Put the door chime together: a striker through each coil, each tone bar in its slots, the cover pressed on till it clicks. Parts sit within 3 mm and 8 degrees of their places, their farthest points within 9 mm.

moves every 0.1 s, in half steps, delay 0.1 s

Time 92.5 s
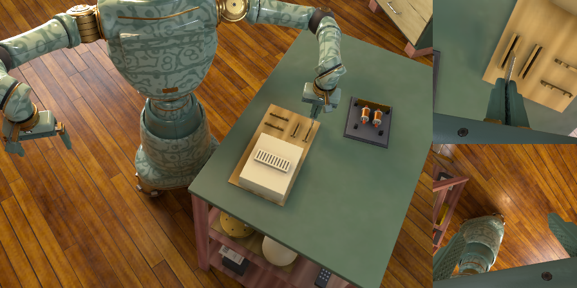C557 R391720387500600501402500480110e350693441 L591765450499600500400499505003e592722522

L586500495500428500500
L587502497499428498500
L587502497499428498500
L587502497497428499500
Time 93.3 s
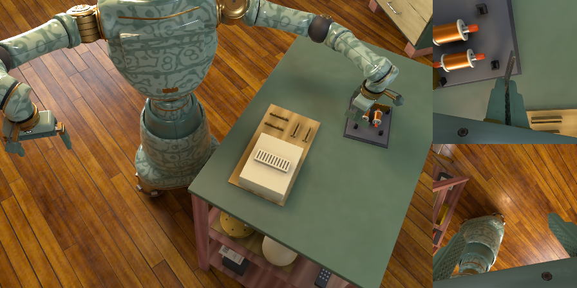C557 R391720387500600500402500480110e350693441 L629766448499600500449499414003e590723511

L561502498499448498500
L540502498499466498500
L521500498499482498500
hold
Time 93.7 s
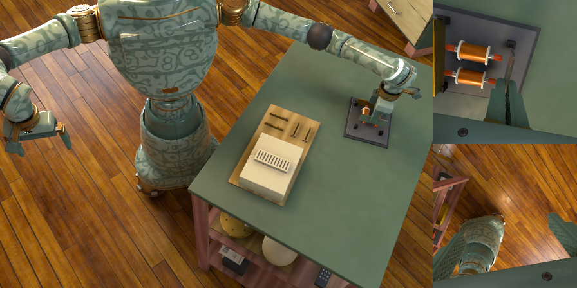C557 R391720387500600500402500480110e350693441 L636767448499600500469500405003e588722502

hold
L501498502
L501500502
L501508502500502496500
L499516503499504492500
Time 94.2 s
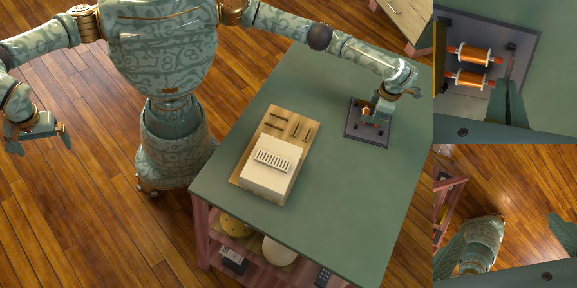C557 R391720387500600501402500480110e350693441 L636768448501600500468500405003e588723503

L499518503496502491500
L499516503496500491500
L499514503498500494500
L498512501
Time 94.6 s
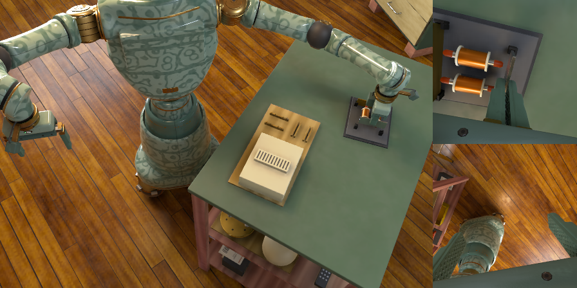C557 R391720387500600501402500480110e350693441 L636771448507600498468501405003e590725508

L496508501
L494504502501500502500
L499502503503500507500
L500502500502500512500
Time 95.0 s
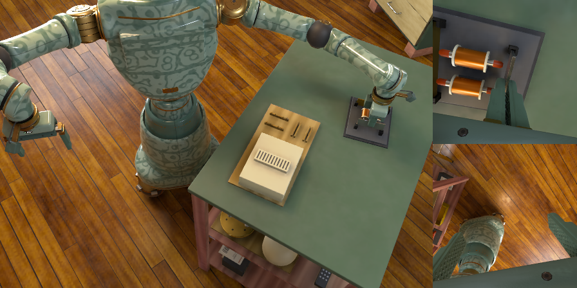C557 R391720387500600501402500480110e350693441 L635773449506600498467500406003e589725507

L499502498504500509500
L499500496
L498498494
L499498496500500500500
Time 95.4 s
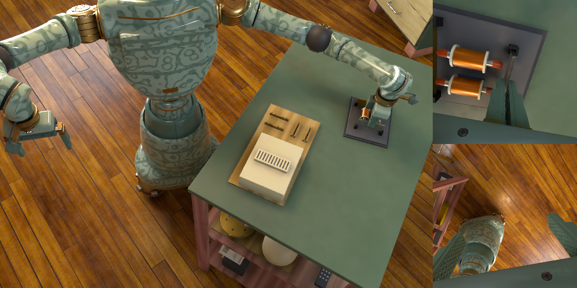C557 R391720387500600501402500480110e350693441 L635774448501600500467501406003e588725503

L499502498
L500506500
L500510500
L501510502
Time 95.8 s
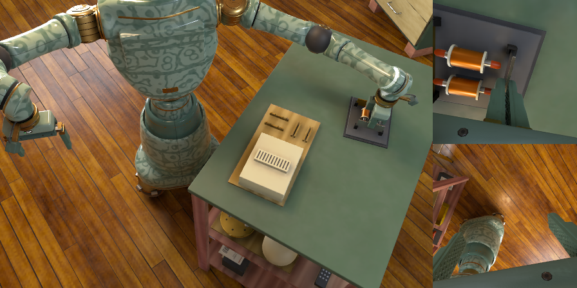C557 R391720387500600501402500480110e350693441 L635775448500600501467501405003e588726502

L499510503
L499508503
hold
L500500500
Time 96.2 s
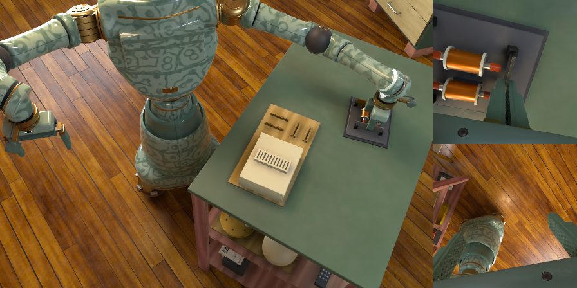C557 R391720387500600501402500480110e350693441 L635777448500600501467501406003e588726503

hold
hold
L500500500500500500517
hold
hold
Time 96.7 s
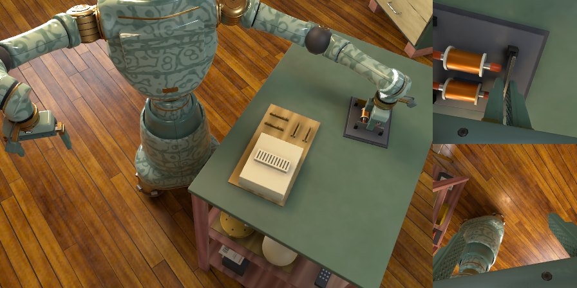C557 R391720387500600501402500480110e350693441 L635777448500600501467501406020e588726502

hold
L501490502
L501474502
L498452501
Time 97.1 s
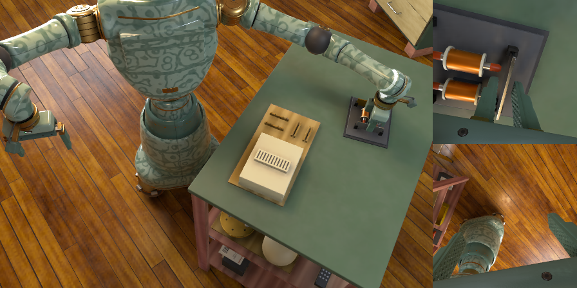C557 R391720387500600501402500480110e350693441 L635776448500600501467501406020e588725502

L498436501
L499438503
L501454502
L501472502
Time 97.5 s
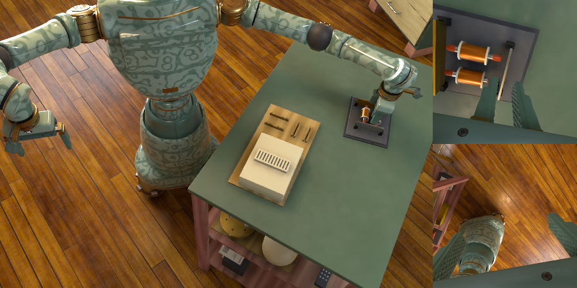C557 R391720387500600501402500480110e350693441 L635762448500600500467501406020e588721501

hold
hold
hold
hold
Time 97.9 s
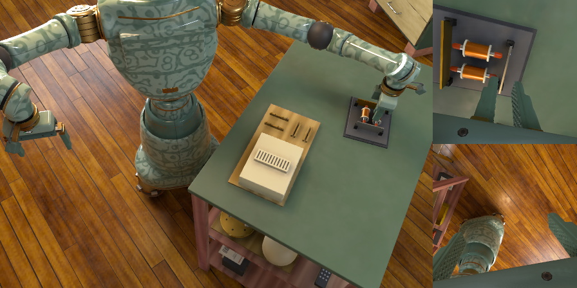C557 R391720387500600501402500480110e350693441 L635761448500600501467501406020e588720501

hold
L482498492500500500540
L461496483500502500540
L438496472500502500535
L420496464498502501500
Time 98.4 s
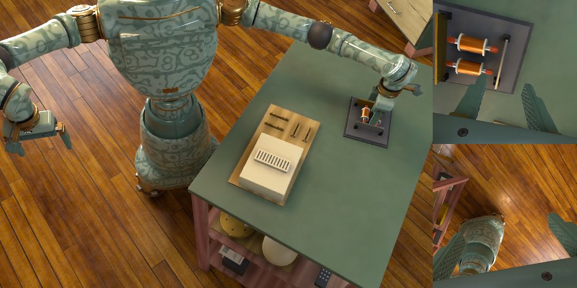C557 R391720387500600501402500480110e350693441 L630761445501600501467501406060e589722503

L410498460499504503500
L405498459501504502500
L404496457501504502500
L404496456501504502500
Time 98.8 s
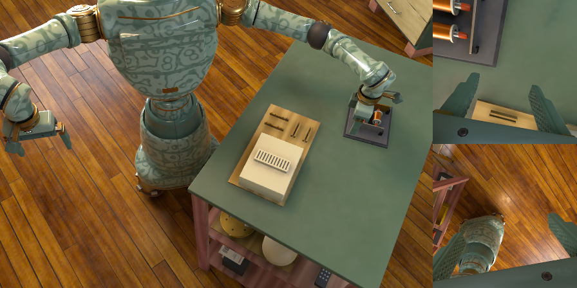C557 R391720387500600501402500480110e350693441 L608760435501600500464501407067e589723503

L404496456499504503500
L404496457499504503500e486512465
L406498457501504502500e482512460
L406498457
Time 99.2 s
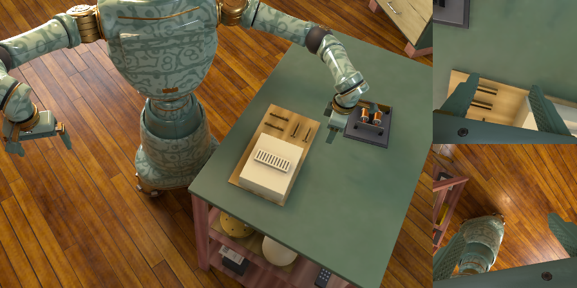C557 R391720387500600501402500480110e350693441 L590760427500600500462500408067e586725496

L406496457500504500500
L406496457
L406496457499504503500
L409496458499504503500
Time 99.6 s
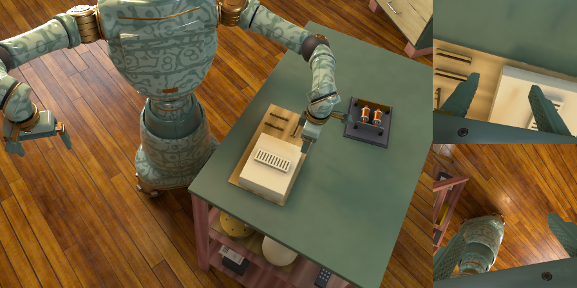C557 R391720387500600501402500480110e350693441 L567759416500600500459500409067e580724485

L412496461e463506448
L420496464500502500500e462504450
L440498472500504500500
L461498483
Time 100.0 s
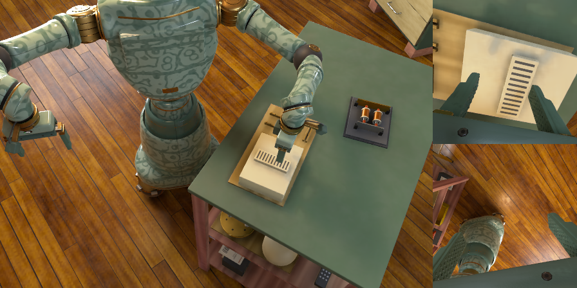C557 R391720387500600501402500480110e350693441 L551758409500600500457500410067e573724475

L482498492
hold
hold
hold
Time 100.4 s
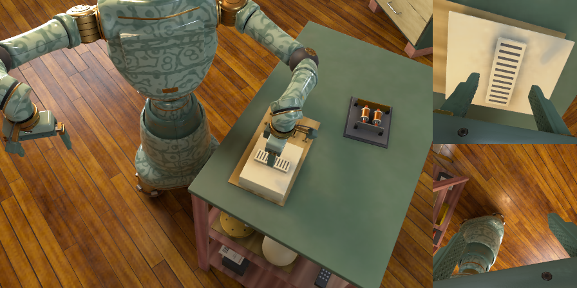C557 R391720387500600501402500480110e350693441 L548758407500600500457500410067e571724473

L499514503
L499528503
L499536503501500502500
L499538503
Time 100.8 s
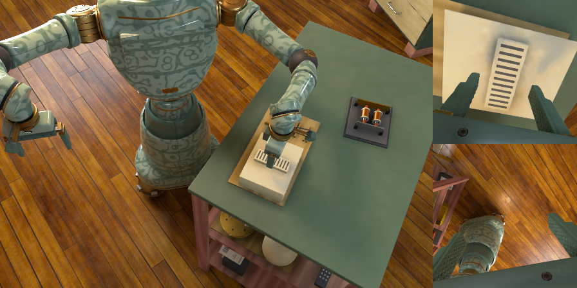C557 R391720387500600501402500480110e350693441 L547764407500600500457500410067e571727474

L499532503
L499524503
L498512501
L500504500
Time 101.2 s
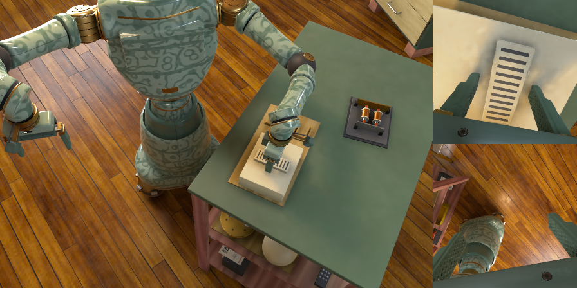C557 R391720387500600501402500480110e350693441 L547769407499600500457500410067e571730475

hold
hold
L501498502498500501470
hold
hold
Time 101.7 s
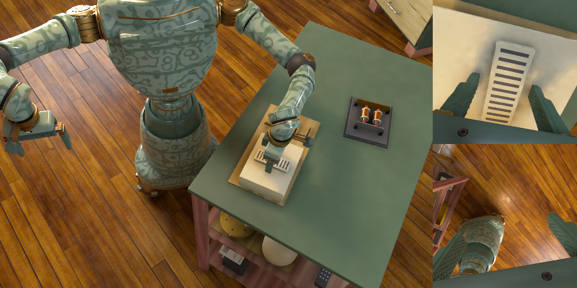C557 R391720387500600501402500480110e350693441 L547769407499600500457499410042e571731475

hold
L498496501
L499480503500500500493
L499460503
L501444502500500500504e503466492
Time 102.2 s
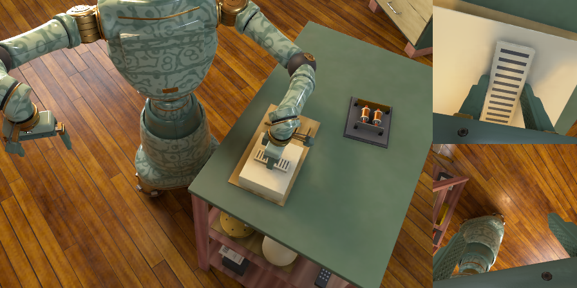C557 R391720387500600501402500480110e350693441 L547765408499600500457499410042e572728475

L504436505e504462494
L517444511e513460506
L533460519500498500500e523462521
L556480534
